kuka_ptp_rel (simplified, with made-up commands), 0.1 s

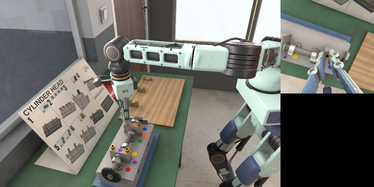R joints -50 74 -85 75 73 89 140, 611 135 143, 0 0 -100, 28 -96 0, 12. Torso joints 396. Base. Camera 532 778 688, 2 -83 -56, -100 1 -6

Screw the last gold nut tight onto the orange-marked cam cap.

PTP_REL {A1 -0.08, A2 0.82, A3 -1.23, A4 0.08, A5 1.23, A6 0.91, A7 9.11}
GRIP(0.2)
